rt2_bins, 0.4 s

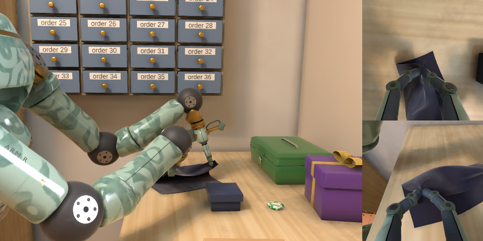R 360 221 53, -8 81 -58, 99 10 0, 0, tips 0 -6 98, 0 4 98. L 475 269 56, 33 0 -94, 1 -100 0, 0, tips 0 3 97, 0 -8 97. Camera 346 -538 299, 6 99 -16, 100 -6 1

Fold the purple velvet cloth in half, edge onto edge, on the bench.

0 133 115 101 119 128 136 254 128 128 128 128 128 128 132 120 102 128 130 136 255 128 128 128 128 128 128
